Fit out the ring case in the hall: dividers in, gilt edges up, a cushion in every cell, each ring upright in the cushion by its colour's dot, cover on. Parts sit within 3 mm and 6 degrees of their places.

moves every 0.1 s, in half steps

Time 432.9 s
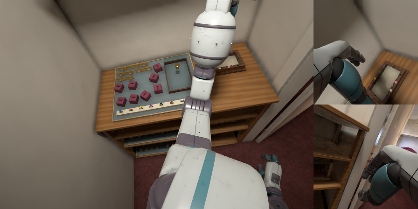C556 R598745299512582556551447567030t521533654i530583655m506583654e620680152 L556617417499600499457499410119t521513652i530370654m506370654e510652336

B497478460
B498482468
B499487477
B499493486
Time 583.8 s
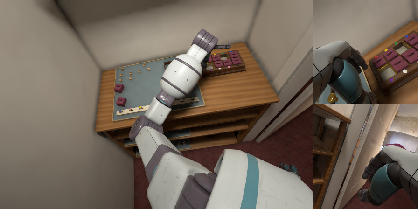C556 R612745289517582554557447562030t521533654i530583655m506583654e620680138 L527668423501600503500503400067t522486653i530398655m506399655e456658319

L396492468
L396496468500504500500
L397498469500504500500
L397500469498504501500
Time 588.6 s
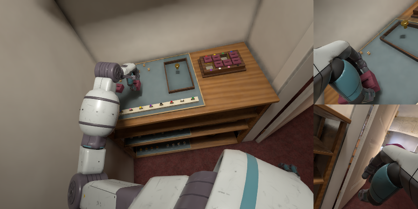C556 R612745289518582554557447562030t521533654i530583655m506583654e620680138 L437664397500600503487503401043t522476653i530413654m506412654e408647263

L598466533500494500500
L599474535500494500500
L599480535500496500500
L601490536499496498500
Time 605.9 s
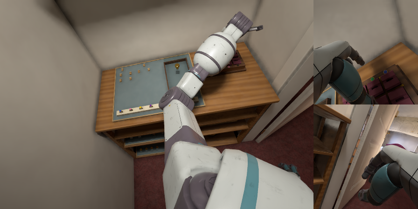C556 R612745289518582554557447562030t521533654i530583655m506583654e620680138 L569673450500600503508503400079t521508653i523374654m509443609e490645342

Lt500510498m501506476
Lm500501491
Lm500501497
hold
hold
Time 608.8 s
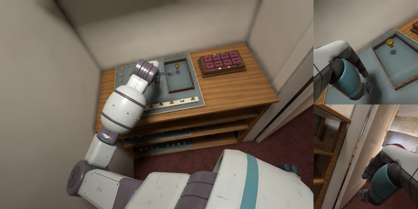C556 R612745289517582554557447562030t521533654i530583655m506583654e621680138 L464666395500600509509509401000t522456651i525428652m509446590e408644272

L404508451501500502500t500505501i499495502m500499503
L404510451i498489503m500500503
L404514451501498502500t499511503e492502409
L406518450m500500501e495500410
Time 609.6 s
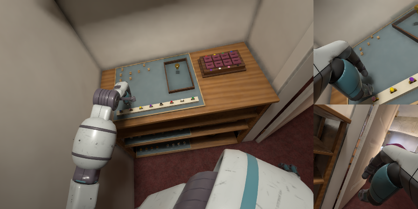C556 R612745289518582554557447562030t521533654i530583655m506583654e620680138 L423674374500599511510511401011t521465653i523420655m509446593e406646234

L414536455
L423538460
L440530470
L461520480501498502500
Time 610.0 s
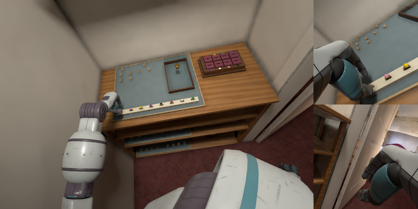C556 R612745289518582554557447562030t521533654i530583655m506583654e620680138 L408681366499599511510511401011t521465653i523420655m509446593e408645222

L481510491
hold
hold
L501514506
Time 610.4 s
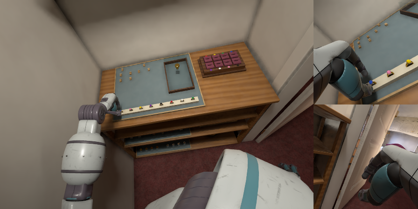C556 R612745289518582554557447562030t521533654i530583655m506583654e620680138 L407682366498599512511512401011t521465653i523420655m509446593e408645220

L499528513499500498500
L500532511
L500528504
L500516500
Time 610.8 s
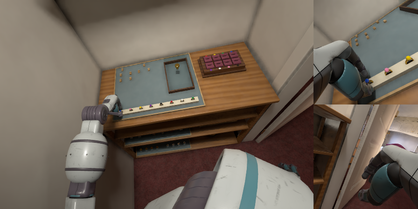C556 R612745289518582554557447562030t521533654i530583655m506583654e620680138 L407688368499599511511511401011t521465653i523420655m509446593e409647222

hold
hold
Lt500495500i500502500
Lt500493500i500504500
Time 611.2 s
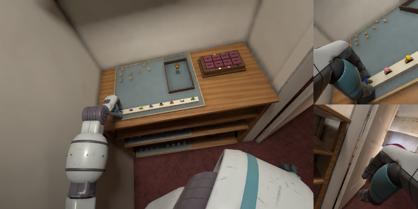C556 R612745289518582554557447562030t521533654i530583655m506583654e620680138 L407688367499599511511511401008t521462653i523421655m509446593e409647222

hold
Lt500494500i500504500
Lt500495500i500504500
Lt500495500i501504500
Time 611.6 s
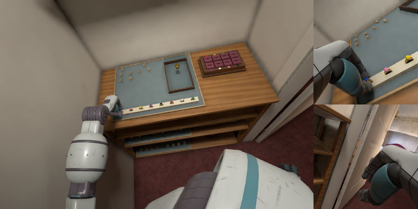C556 R612745289518582554557447562030t521533654i530583655m506583654e620680138 L407688367499599511511511401000t521456654i524425655m509446593e409647222

Lt500499500i500501500
Lt500496498i500504499m500500499
L500500500500502500500t501493497i501507498m500500496
Lt501492497i501508497
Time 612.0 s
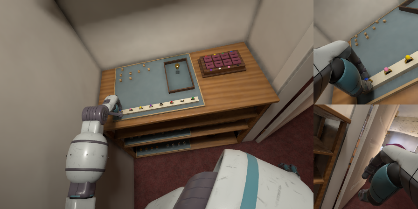C556 R612745289518582554557447562030t521533654i530583655m506583654e620680138 L407688367499599511510511401000t521454653i524426655m509446590e409647222

Lt501492498m500500496
Lm500500496
Li501507498m500500496
L501494502m500500496
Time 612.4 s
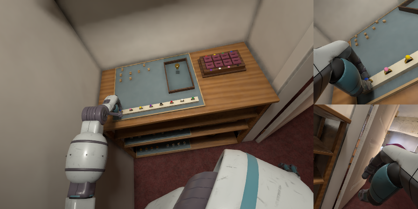C556 R612745289518582554557447562030t521533654i530583655m506583654e620680138 L407688367499599511510511401000t521455653i524427654m509446585e409647222

L501488502
L500480500m500500496
L503474501
L519466509m500500496
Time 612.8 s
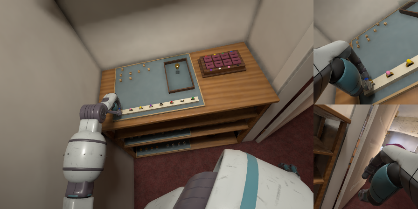C556 R612745289518582554557447562030t521533654i530583655m506583654e620680138 L407684368500599511510511401000t521454653i524426654m509446581e408645222

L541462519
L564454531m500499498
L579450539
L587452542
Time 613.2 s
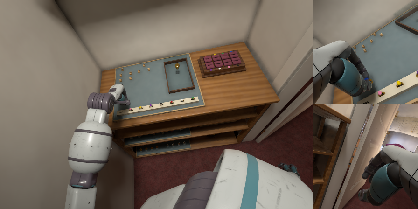C556 R612745289518582554557447562030t521533654i530583655m506583654e620680138 L421674375499599512510512401000t521454653i524426654m509445579e407646230

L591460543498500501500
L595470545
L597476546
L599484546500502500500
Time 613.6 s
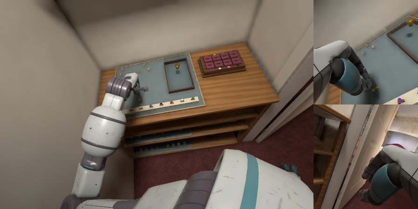C556 R612745289518582554557447562030t521533654i530583655m506583654e620680138 L442668384499599511510511401000t522449652i525431653m509445579e406647246

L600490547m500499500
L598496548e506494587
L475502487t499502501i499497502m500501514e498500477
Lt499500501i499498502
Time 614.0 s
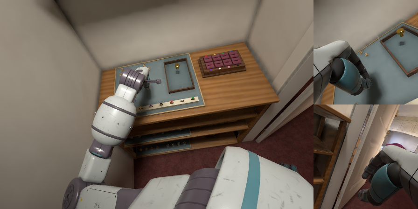C556 R612745290518582554557447563030t521533654i530583655m506583654e620680138 L448668388498599510510510401000t522450652i524430654m509446586e407646257

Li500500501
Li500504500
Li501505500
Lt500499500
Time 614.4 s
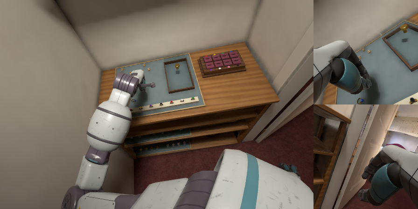C556 R612745289518582554557447562030t521533654i530583655m506583654e620680138 L447667387499599511509511401000t521450653i525432655m509446592e406647252

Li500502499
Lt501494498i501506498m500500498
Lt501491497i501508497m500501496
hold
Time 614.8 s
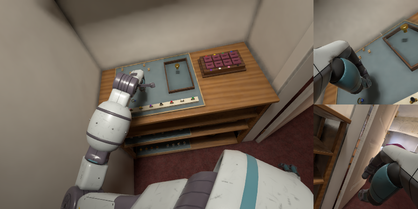C556 R612745289518582554557447562030t521533654i530583655m506583654e620680138 L446667386499599511509511401000t521449653i525433655m509446590e406647252

Lm500500496
Lt501494498i501505498
Lt500507502i499489502m500500499
Lt500525505i497469504m500500502
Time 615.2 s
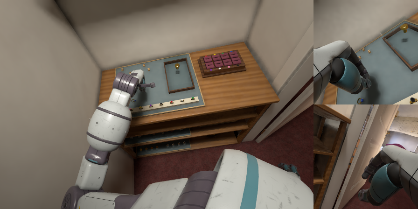C556 R612745289518582554557447562030t521533654i530583655m506583654e620680138 L446667386499599511509511401000t521452654i524427656m509446587e406647252

Lt497554502i497454502m500500505
Lt501553498i499456497m500500505
Lt502536495i500473496
Lt502518496i500483496
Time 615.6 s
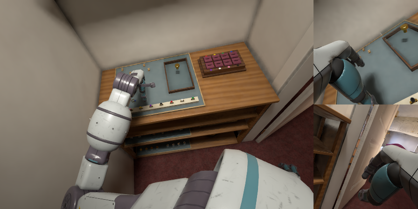C556 R612745289518582554557447562030t521533654i530583655m506583654e620680138 L446667386499599511509511401074t522508654i522380656m509446592e406647252

hold
hold
Li500496499
Li500501500
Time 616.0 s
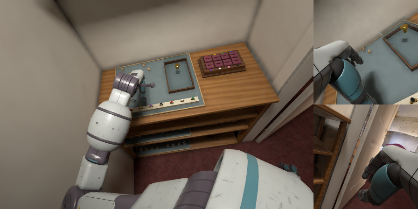C556 R612745289518582554557447562030t521533654i530583655m506583654e620680138 L446667386499599511509511401084t522513652i522372653m509446592e406647252

L480496500498498501500t500497501i500505501
L452494501497496499500t500493501i500509501
L425498503495492498500t499490501i499510501
L407510502491488500500t499490500i499510500
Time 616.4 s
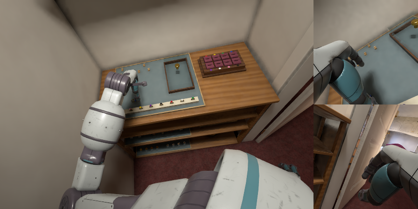C556 R612745289518582554557447562030t521533654i530583655m506583654e620680138 L435667387499600508514508401069t522504653i521383655m509446592e406646251

L411538502488486499500t500490500i500510500
L429572503491486500500t500490500i500510500
L449592503493488499500t500489500i500511495
L460594503494492501500t500490498i501511489
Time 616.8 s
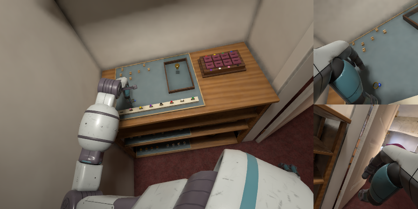C556 R612745289518582554557447562030t521533654i530583655m506583654e620680138 L421682387500600501523501403048t521491653i521399652m509446592e406647249

L470578502496494502500t501490492i503510485e508512494
L480556500t502490485i503508486e506508493
L491530500t502491482i502508491
L497512499t501492488i501509497
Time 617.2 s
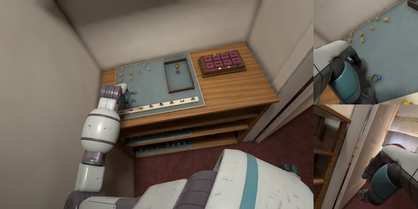C556 R612745289518582554557447562030t521533654i530583655m506583654e620680138 L417692387500600500524500403029t524478636i525411635m509446592e408649248

Lt500492494i500503499
Lt500491499i500503500
Lt500501501
Lt500505501i500501500
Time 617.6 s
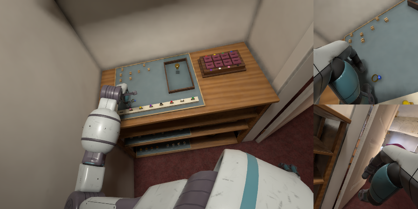C556 R612745289518582554557447562030t521533654i530583655m506583654e620680138 L417692387500600500524500403021t524472634i525415635m509446592e408649248

Lt500503499i500501500
Lt500496499
hold
Lt500495500
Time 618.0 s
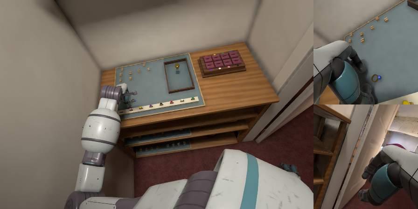C556 R612745289518582554557447562030t521533654i530583655m506583654e620680138 L417692387499600500524500403019t524470633i525415635m509446592e408649248

Lt500500499i500502499
L512508503t500501500i500501500
L526520508499498498500t500501500
L523524507t500498500i500502500m500500499
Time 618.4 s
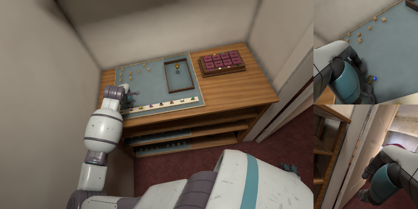C556 R612745289518582554557447562030t521533654i530583655m506583654e620680138 L420695388500600500525499403018t524470633i526416635m509446592e409650249

L513522505t500499500i500499500m500500501
L504514500t500498500i500499500
L502506499
L500500500502500499500
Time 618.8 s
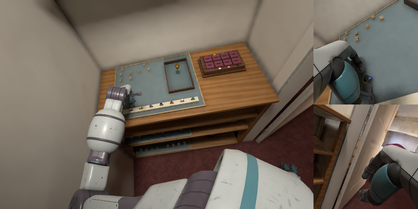C556 R612745289518582554557447562030t521533654i530583655m506583654e620680138 L421697388500600500525500403017t524468633i526416635m509446593e410651250

hold
hold
L500502500
L500506500
hold
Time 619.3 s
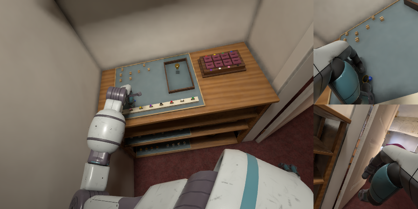C556 R612745289518582554557447562030t521533654i530583655m506583654e620680138 L421698388501600500525500403016t524468633i526416635m509446593e410652249

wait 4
L499502498
hold
hold
L500504500
Lt500501500
L500502500
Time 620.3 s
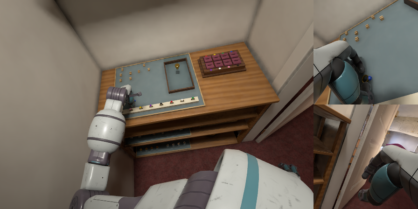C556 R612745289518582554557447562030t521533654i530583655m506583654e620680138 L421698388501600500525499403015t524467633i526416635m509446593e410652250

hold
Lt500502501
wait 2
Lt500499500i500503500
Lt500496500i501505500
hold
Lt500496500i501505500
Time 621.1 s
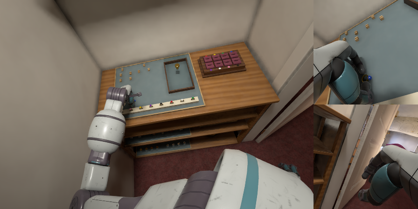C556 R612745289518582554557447562030t521533654i530583655m506583654e620680138 L421698388501600500525500403011t524464633i526420635m509446593e410652249

Li500505500
Li500505500
Lt500498500i501505500
Lt500498500i501505500
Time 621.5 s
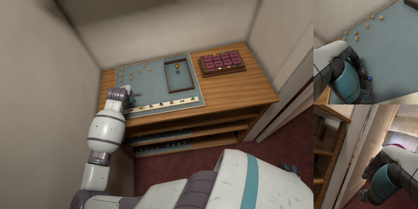C556 R612745289518582554557447562030t521533654i530583655m506583654e620680138 L421698388501600500525500403006t524462634i527425636m509446593e410652249

Lt500500499i500501499m500500499
L500502500t500498498i500503498m500500497
L500504500t500497498i500502498m500501496
Lt500495499i500504499m500500496
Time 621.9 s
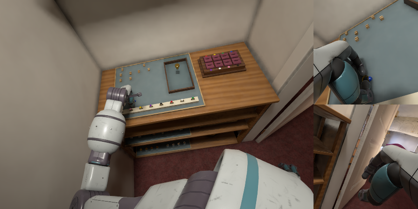C556 R612745289518582554557447562030t521533654i530583655m506583654e620680138 L421698388501600500525500403006t524463633i527426635m509446591e410652249

Li501504499m500500496
Lm500500496
L500504500m500500496
hold
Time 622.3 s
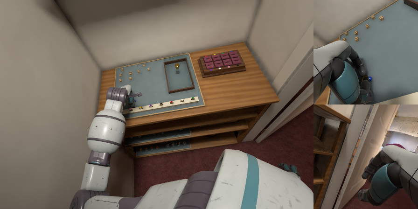C556 R612745289518582554557447562030t521533654i530583655m506583654e620680138 L421698388501600500525500403006t524462634i527426636m509446585e410652249

Lt501496498m500500497
L500502500
L500498500m500499497
L500492500
